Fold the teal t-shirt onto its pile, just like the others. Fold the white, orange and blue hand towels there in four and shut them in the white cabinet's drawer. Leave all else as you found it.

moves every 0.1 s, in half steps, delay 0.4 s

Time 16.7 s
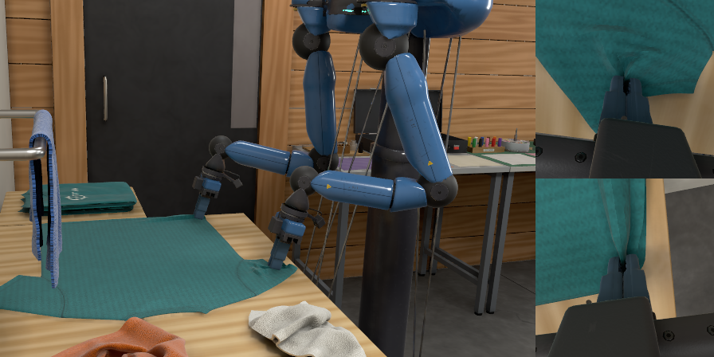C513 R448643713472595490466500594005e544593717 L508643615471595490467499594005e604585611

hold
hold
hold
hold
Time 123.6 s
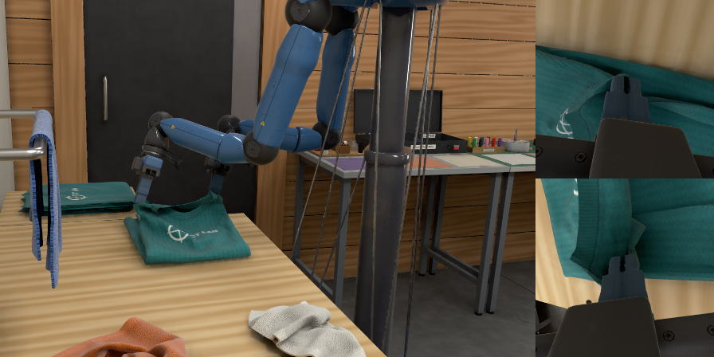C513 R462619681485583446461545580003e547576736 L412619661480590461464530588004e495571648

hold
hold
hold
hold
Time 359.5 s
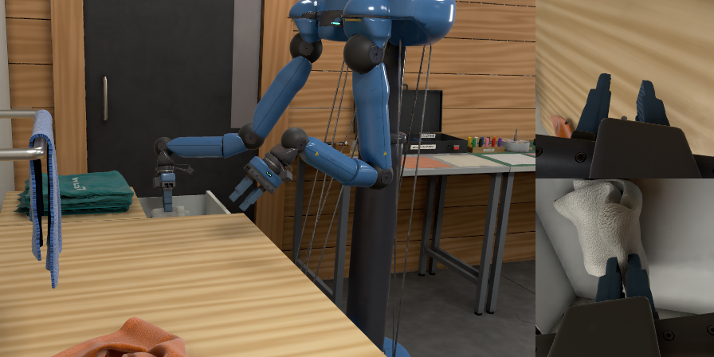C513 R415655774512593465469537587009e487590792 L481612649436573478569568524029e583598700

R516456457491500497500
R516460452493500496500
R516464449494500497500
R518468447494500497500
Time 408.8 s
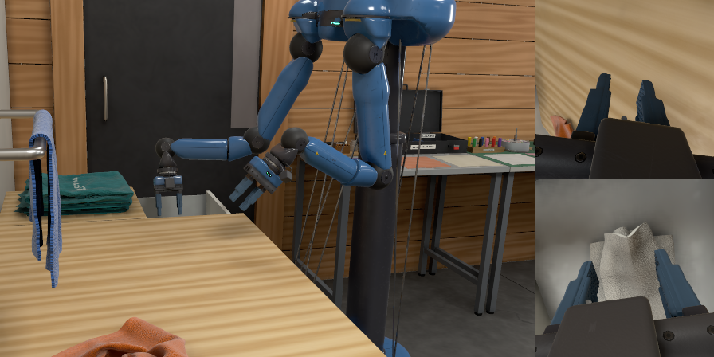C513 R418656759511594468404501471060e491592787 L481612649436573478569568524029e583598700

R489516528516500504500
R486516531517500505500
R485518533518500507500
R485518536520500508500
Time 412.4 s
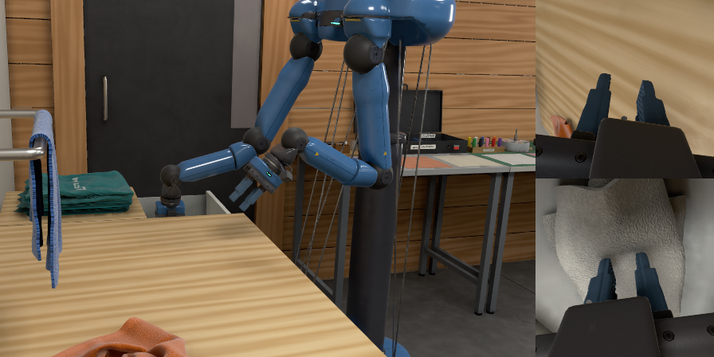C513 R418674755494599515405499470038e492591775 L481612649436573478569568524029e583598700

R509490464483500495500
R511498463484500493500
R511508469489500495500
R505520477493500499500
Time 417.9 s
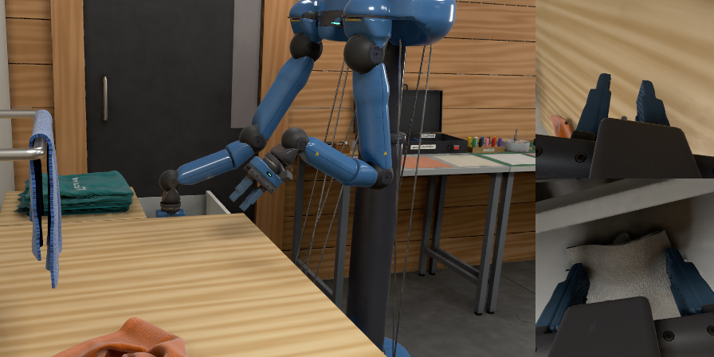C513 R422681742501600495404500471080e488588773 L481612649436573478569568524029e583598700

hold
hold
hold
hold
R500504500
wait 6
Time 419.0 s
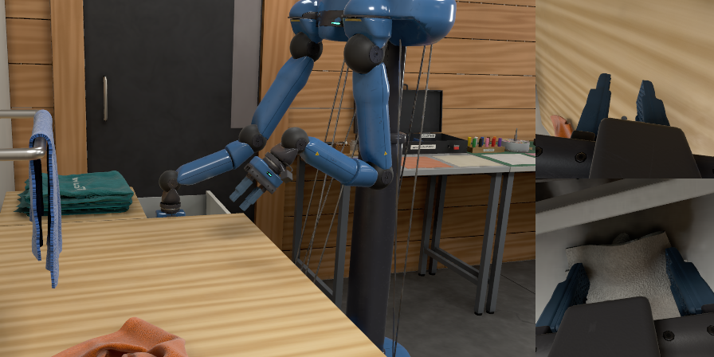C513 R422681742501600495404499471080e487588773 L481612649436573478569568524029e583598700

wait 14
R500502500500500500507
hold
hold
hold
R501500501500500500507
hold
R500502500
R500504500
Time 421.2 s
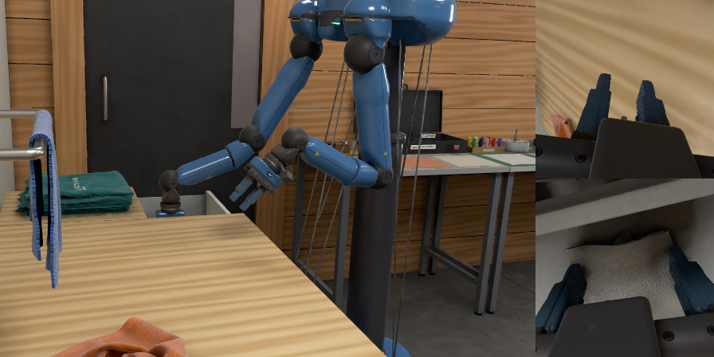C513 R422681742501600495404499471087e488588773 L481612649436573478569568524029e583598700

hold
hold
hold
hold
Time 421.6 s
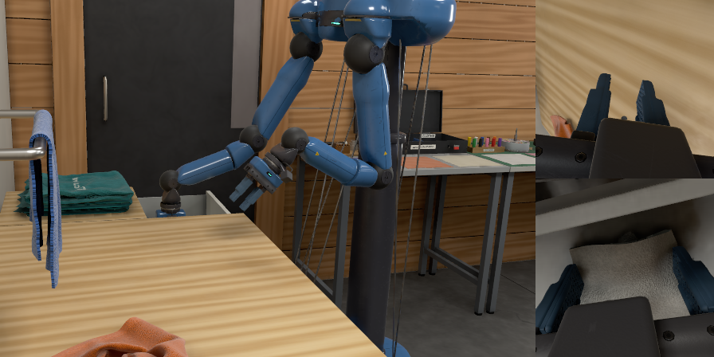C513 R422681742500600495404499471093e488588773 L481612649436573478569568524029e583598700

R500486500
R501472501500500497500
R501460504
R500450506500498497500
R499446513501498499500
R496448521503500500500
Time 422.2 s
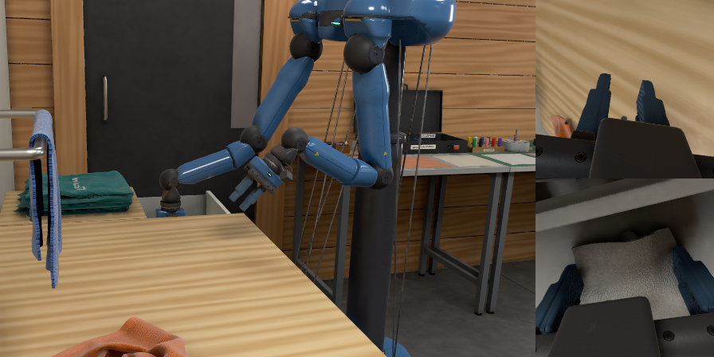C513 R422678742501600495404500471094e489589774 L481612649436573478569568524029e583598700

R495452528503500500500
R493454530503500500500
R493456533504500501500
R495456531504500501500
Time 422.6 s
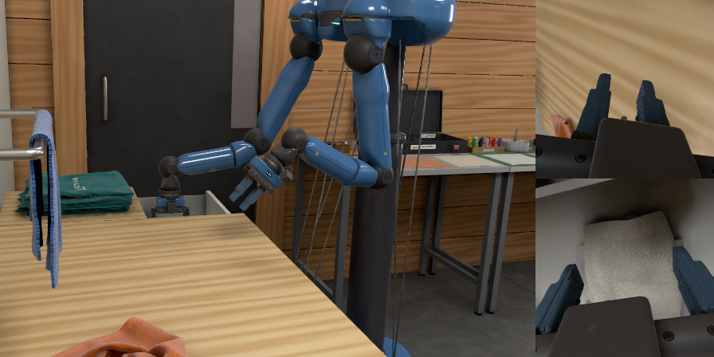C513 R421667745502600496405501470094e493591776 L481612649436573478569568524029e583598700

R496462527
R496472521503500500500
R497484511
hold
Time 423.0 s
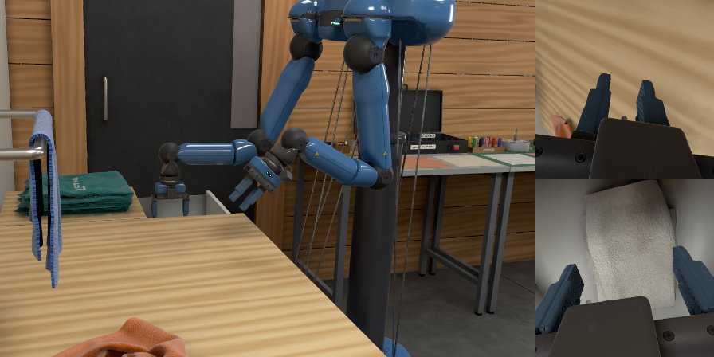C513 R420658751501600498405500470094e494592778 L481612649436573478569568524029e583598700

hold
hold
R501506493499500499460
R503514486497500500460
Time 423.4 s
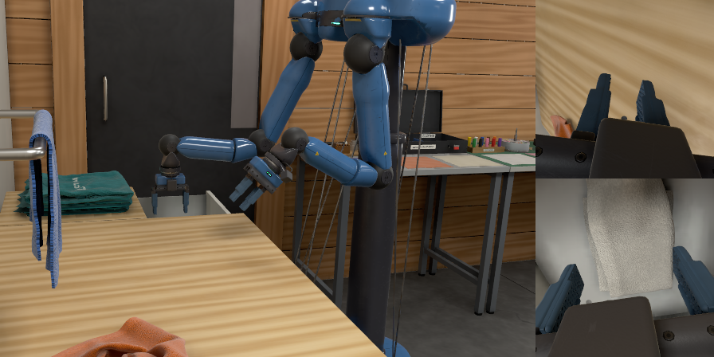C513 R419652755501600500405501470094e495593779 L481612649436573478569568524029e583598700

R501522479496500499460
R504528473493500499500
R502528469493500499460
R504528470491500497460
R502528472491500497460
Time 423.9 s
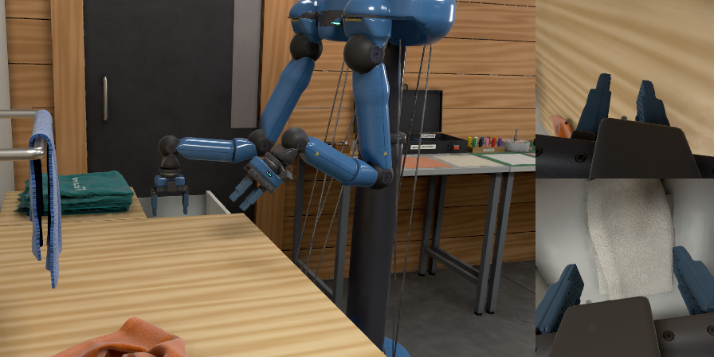C513 R420655752501600498405501470092e494592779 L481612649436573478569568524029e583598700

R502530475493502499500
R502530477494502500500
R501532482496500499500
R500536489
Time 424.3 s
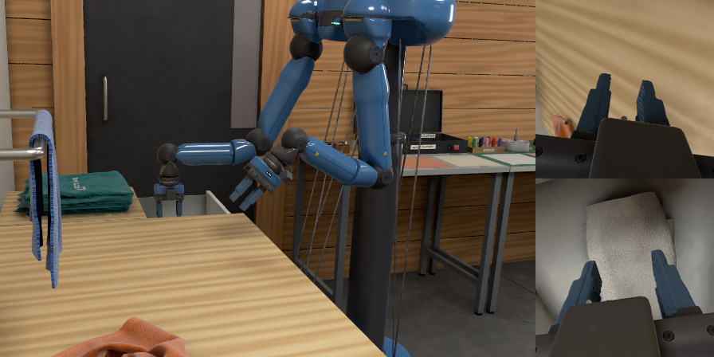C513 R420661746503600493405501470054e492591777 L481612649436573478569568524029e583598700

R501538493
R501540496
R501538496
R501530496
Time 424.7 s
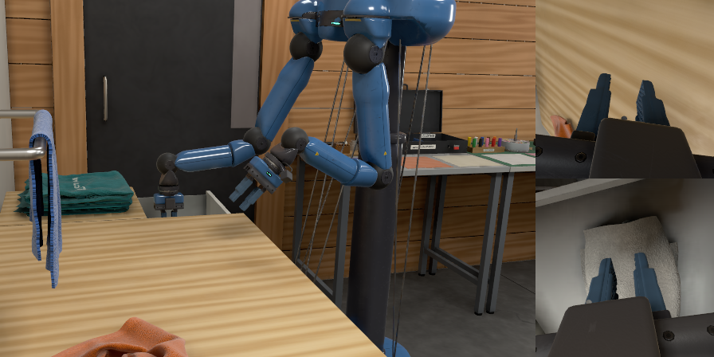C513 R421669741504599489404501471016e490590775 L481612649436573478569568524029e583598700

R500520497
hold
R500504500
hold
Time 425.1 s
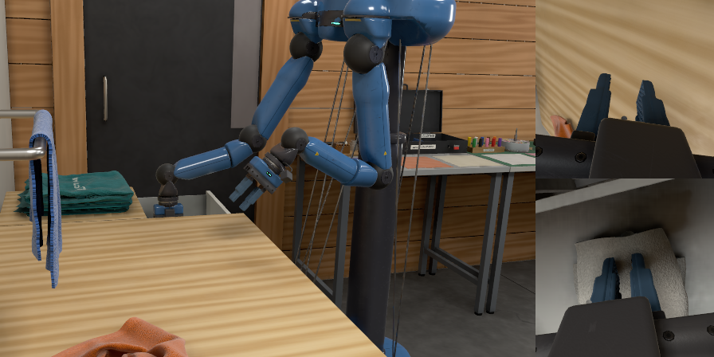C513 R421677740505599489404501471016e486587774 L481612649436573478569568524029e583598700

hold
hold
hold
R501504499
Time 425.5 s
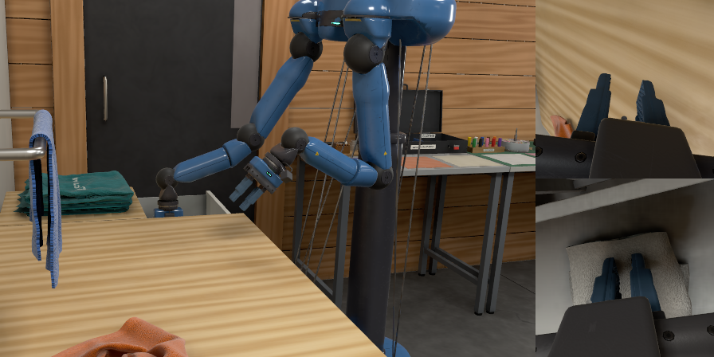C513 R421679740504599489404501471015e486587773 L481612649436573478569568524029e583598700

hold
hold
R501502501
R501504501
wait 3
R501504499500500500519
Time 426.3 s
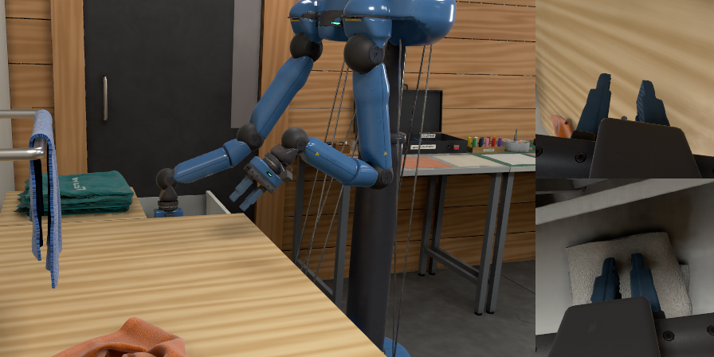C513 R421680740504599489404501471015e485587773 L481612649436573478569568524029e583598700

hold
R501502501
hold
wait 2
R500502500500500500521
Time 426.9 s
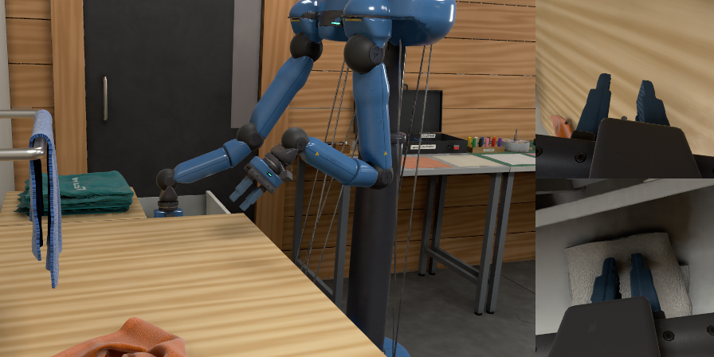C513 R421680740504599489404501471020e485587773 L481612649436573478569568524029e583598700

hold
hold
hold
R500502500499500499520
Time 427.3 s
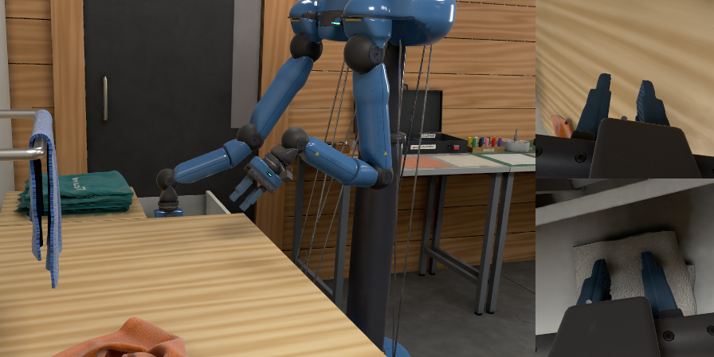C513 R421680740504599489404501471048e486587773 L481612649436573478569568524029e583598700

hold
R500502500500500500500
hold
R500502500500500500515
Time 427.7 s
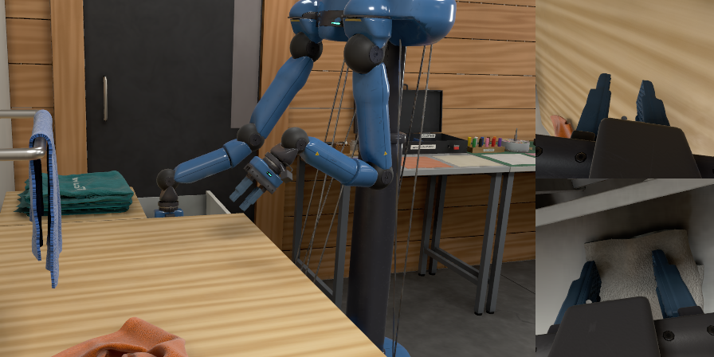C513 R421680740504599489404501471068e485587773 L481612649436573478569568524029e583598700

hold
hold
hold
hold
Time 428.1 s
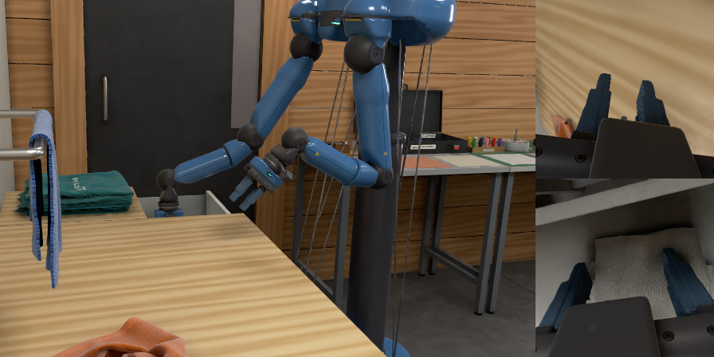C513 R421680740504599489404500471081e486587773 L481612649436573478569568524029e583598700

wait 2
R500486503
R501472504501500499500
R502460507
R499448510504498499500
R499448518506498500500
R498452525507500501500
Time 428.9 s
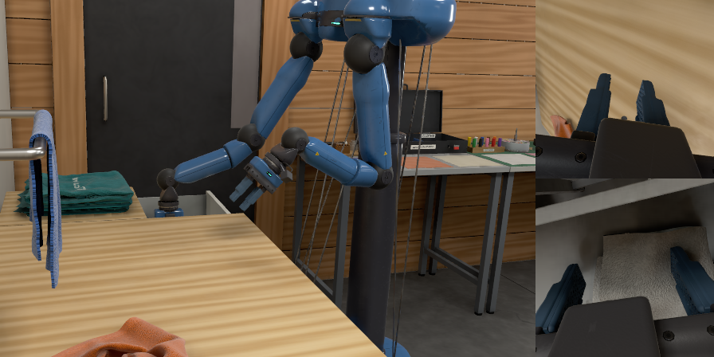C513 R421678740503599489404500471090e488588774 L481612649436573478569568524029e583598700

R498454531507500501500
R496454533506500503500
R495456534506500503500
R496458535507500501500
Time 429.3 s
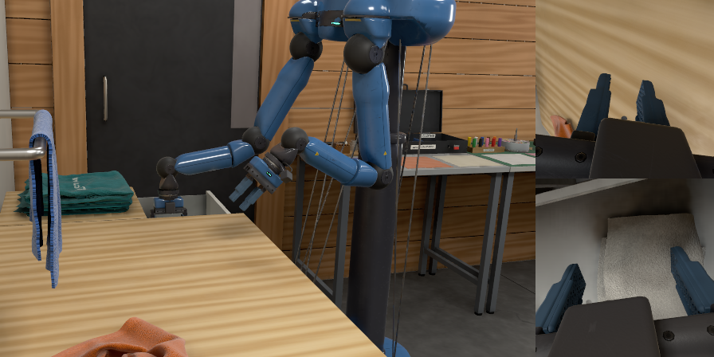C513 R421667743504600492405501470090e492591776 L481612649436573478569568524029e583598700

R496464530507500501500
R499472521
R500484511503500500500
hold
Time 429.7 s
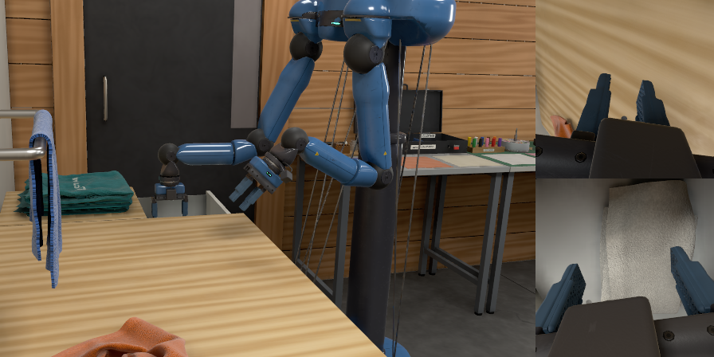C513 R420657751502600497405501470090e494592779 L481612649436573478569568524029e583598700

hold
hold
R500496500 L500496500
R500486500e500486500 L500486500e500486500
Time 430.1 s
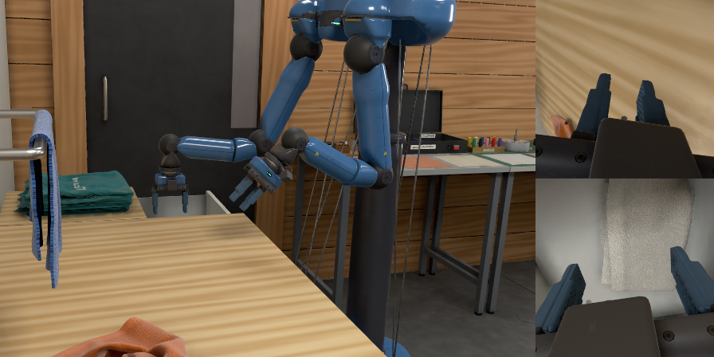C513 R419652754501600500405501470090e495593779 L481612649436573478569568524029e583598700

R500472500e500468500 L500470500e501468501
R500458500e500458500 L501458501e500458500
R501448501e500458500 L501450501e499460499
R500450500e500460500 L500450500e496460499
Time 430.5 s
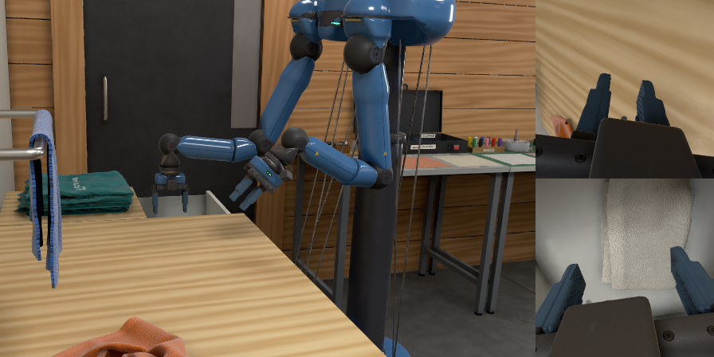C513 R419651754501600500405501470090e495592779 L481611649436573478569568524029e583597700

R500456500e500460500 L500454500e499460499
R500460500e500460500 L500460500e500460500
R500462500e500460500 L500462500e500460500
R500462500e500460500 L500462500e500460500
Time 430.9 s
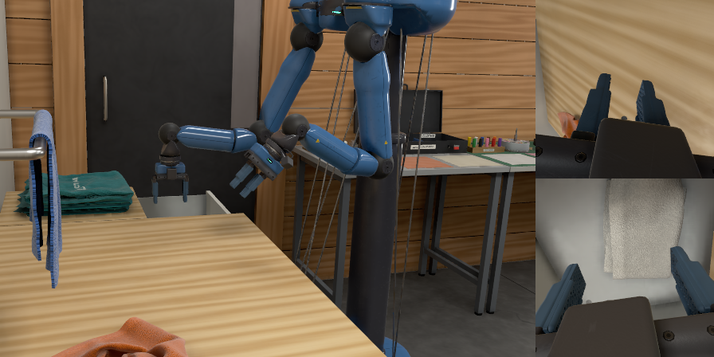C513 R419640755501600500405501470090e495582779 L481600649436573478569568524029e583588699

R500460500e500460500 L500462500e500460500
R500462500e500460500 L500462500e501460501
R500470500e500460500 L500468500e503458503
R500482500e500470500 L500482500e506468503
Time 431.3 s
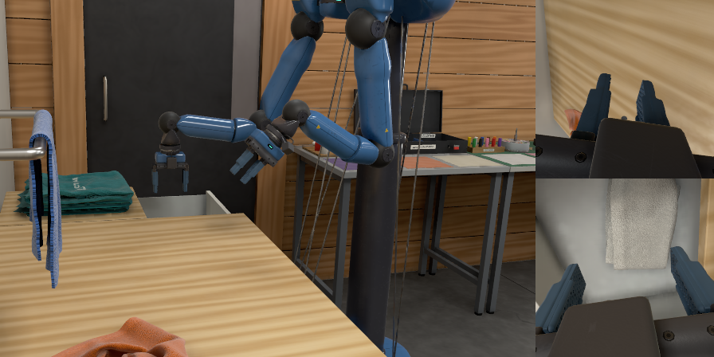C513 R419631754501600500405501470090e495573779 L481591649436573478569568524029e583579699

hold
hold
hold
hold
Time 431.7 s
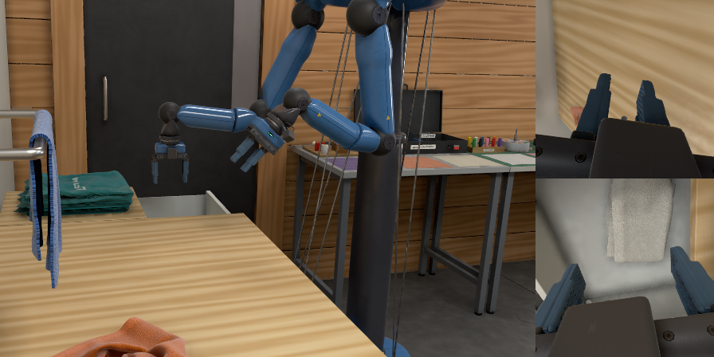C513 R419625754501600500405501470090e495567779 L481585649436573478569568524029e583572699

hold
R513484496499500507460
R525466491496498513460
R538450489493496518460 L503498500
R545438485492496526461
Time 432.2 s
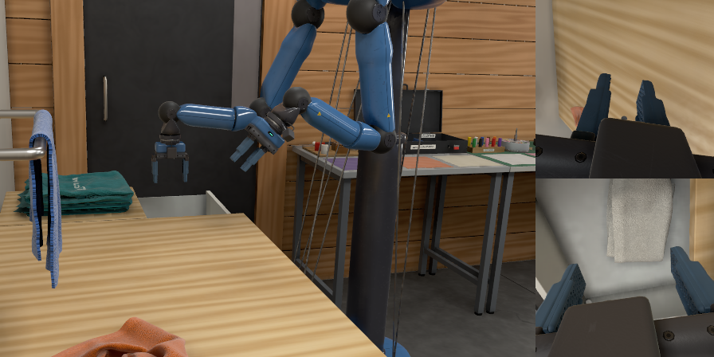C513 R419625754501600500405501470090e495565779 L481585649436573478569568524029e583571700

R549434481492496526500
R551436477492496526500
R550440471492498526500
R550444465491500527500
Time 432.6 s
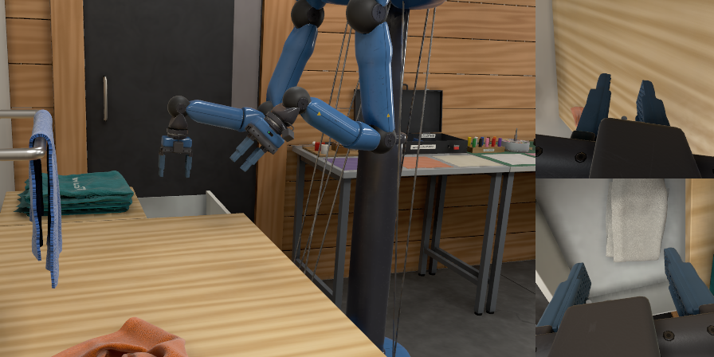C513 R424618753492600497405491469070e504569782 L481585649436573478569568524029e583571700

R550446462491500527500
R552446461491500527500
R553444460489500526500
R552446461490500524500
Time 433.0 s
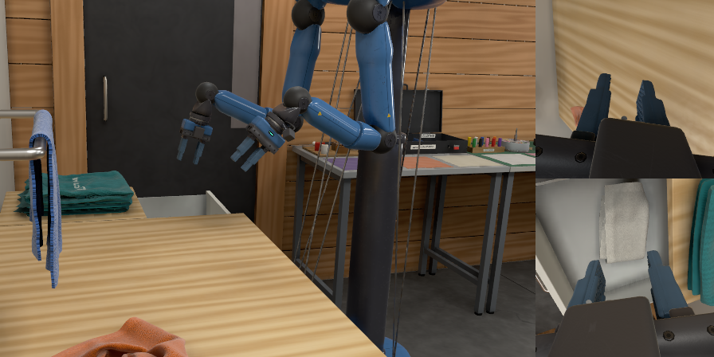C513 R437602747469595489411468468046e524573788 L481585649436573478569568524029e584571700

R542456468492500520500
R528470477495500514500
R514484488497500509500
hold
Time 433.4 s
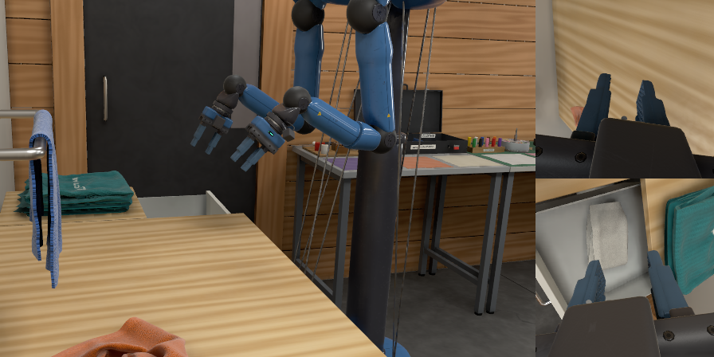C513 R448590738451585483420448472046e535573795 L481585649436573478569568524029e584571700

hold
hold
hold
B500502500
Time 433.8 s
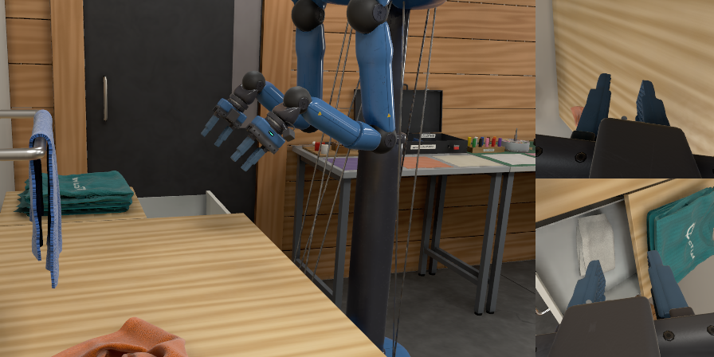C513 R454584734443579480425439474046e537573798 L481585649436573478569568524029e584571700

B501506500
B503512500
B505520500
B507527500
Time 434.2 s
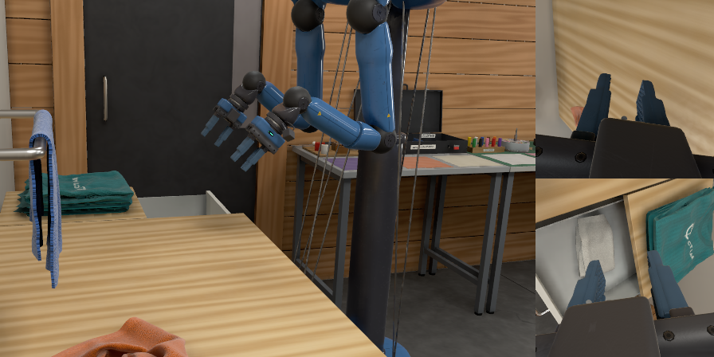C513 R454584734443579480425439474046e537573798 L481585649436573478569568524029e584571699

B508533500
B509538501
B510543501
B512547500
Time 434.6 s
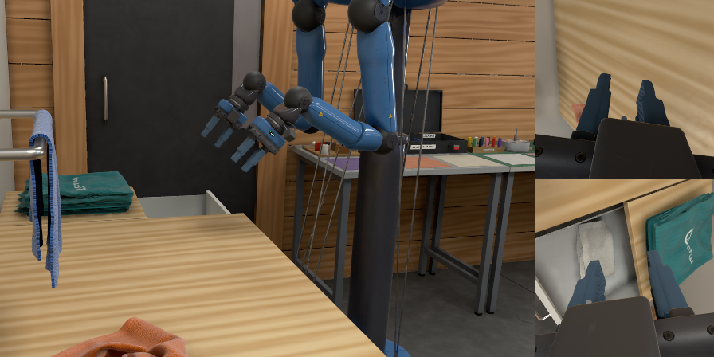C513 R455584726443579480425439474046e538573790 L482584641436573478569568524029e584571691

B513552500
B514556500
B515560501
B515562501
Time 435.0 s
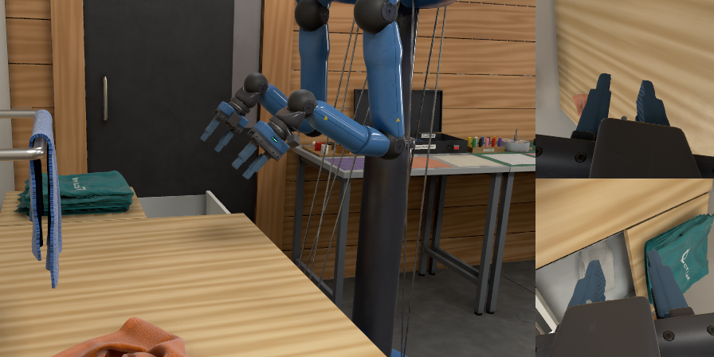C513 R456584709443579480425439474046e539573776 L484585624436573478569568524029e586571677

B515565500
B516566500
B517567501
B517567501
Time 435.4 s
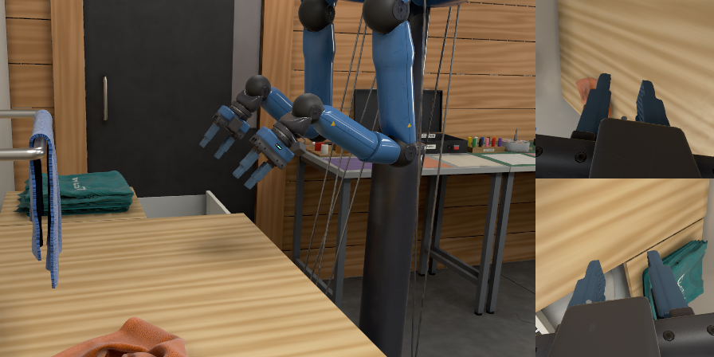C513 R459584683443579480425439474046e541573750 L486585598436573478569568524029e588571652

B516566500
B516565500
B515563501
B515561501
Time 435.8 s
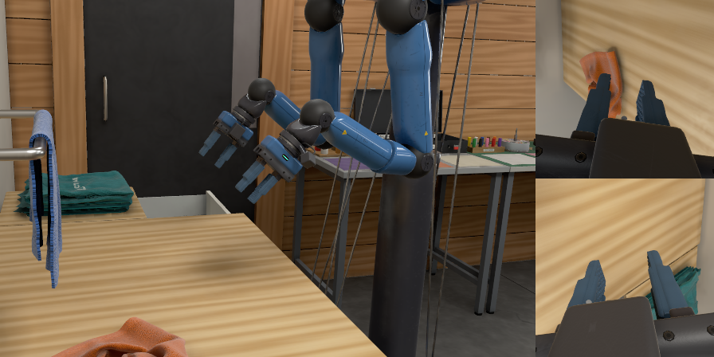C513 R462584652443579480425439473046e544573720 L490585567436573478569568524029e591571622

B514558500
B513555500
B512550500
B512545501
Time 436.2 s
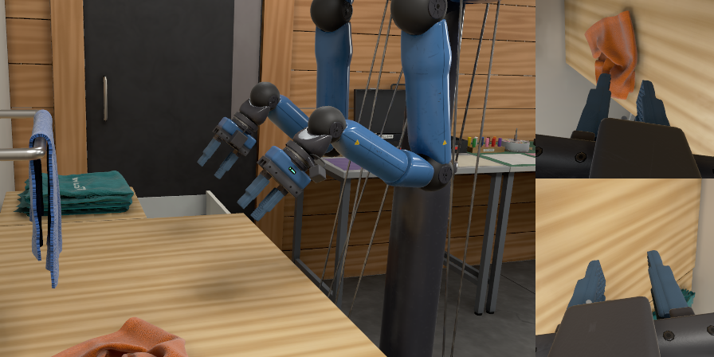C513 R465584622443580480425439473046e547573690 L493585537436573478569568524029e594571592

B510540501
B508535500
B507529500
B506523500
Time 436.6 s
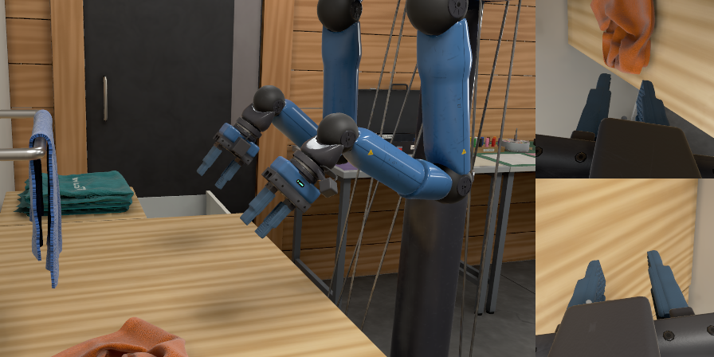C513 R467584597443580480425439473046e549573665 L495585512436573478569568524029e597571567

B504516500
B502510500
hold
hold
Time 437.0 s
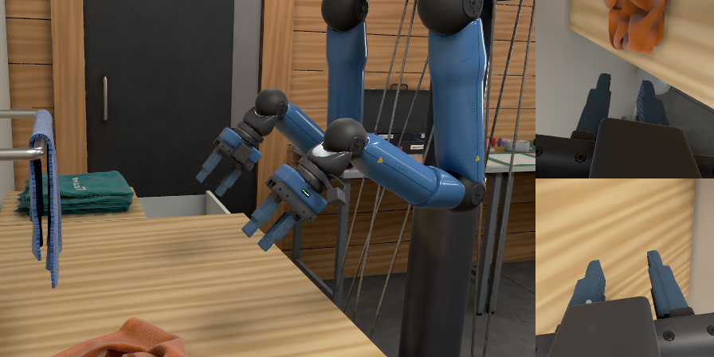C513 R469584581443579480425439473046e551573646 L497585496436573478569568525029e599571548

R500502503500500500496
R496512490499496501500
R490524473497490503500
R484538459497484506500
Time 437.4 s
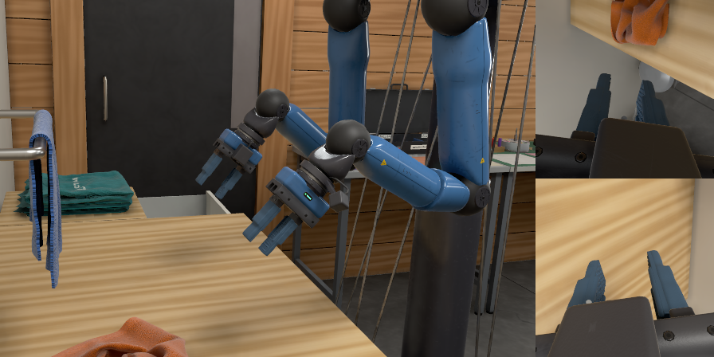C513 R469584578443580480425439473046e552573643 L497585494436573477569568524029e599571545

R479548452494480509500
R478554448493476507500
R477556447493476507500
R478556445494476509500
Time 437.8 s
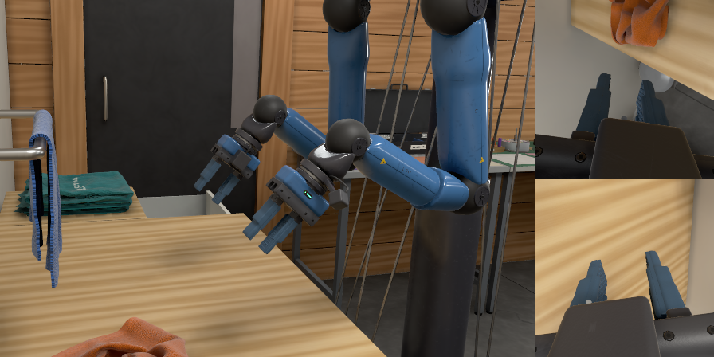C513 R467590573443578475429437469042e551573643 L497585494436573477569568524029e599571545

R479556444494474509500
R478556442492474509500
R478558442492476509500
R476558444494476509500
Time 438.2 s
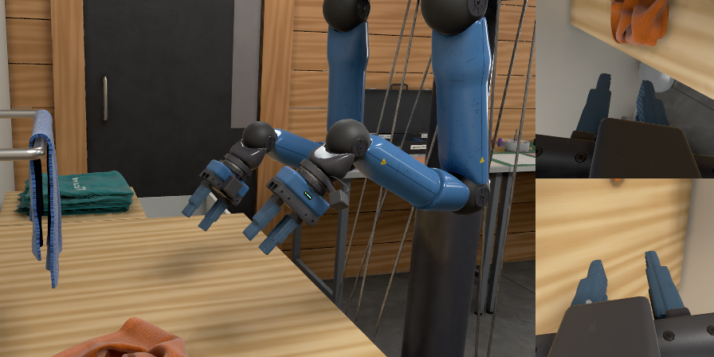C513 R462602561444573461439432460042e549573641 L497585494436573477569568524029e599571545

R478558445494476509500
R478558448494480509500
R477560452496486504500
R475562459499492501500
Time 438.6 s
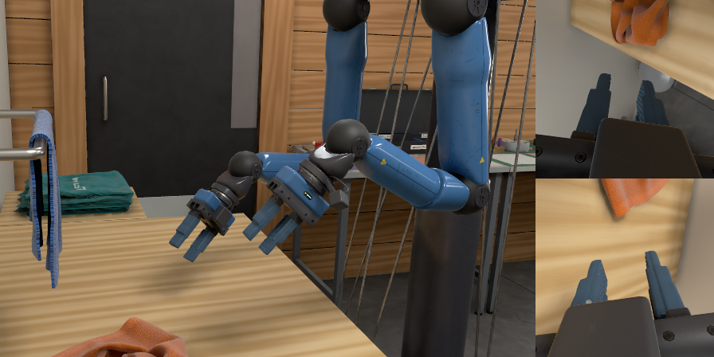C513 R457615549448567447452426453042e544573636 L497585494436573477569568524029e599571545

R475560465
R480548472
R486534480
R494518492
